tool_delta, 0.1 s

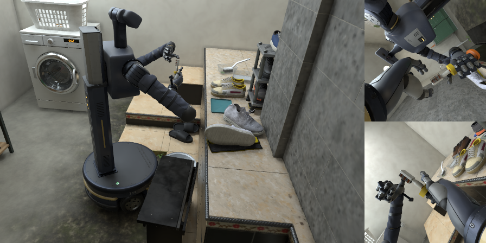R -23 709 1772, -44 -12 89, 90 -12 43, 0, tips 67 95 77, 21 55 94, 5 46 87, -12 45 82, -29 48 76. L -22 609 1797, 59 2 -80, 80 2 59, 50, tips 15 -14 124, 23 -79 125, 6 -79 125, -10 -40 66, -22 -39 60. Base. Camera 1564, 3 53 85, 100 -6 0

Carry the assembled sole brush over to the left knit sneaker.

R500500500500500500500t497500503i500498497m500500495r500500497l500500499 L500500500500500500499t500499500i500500500m500500500r500500500l500500500 B500500503
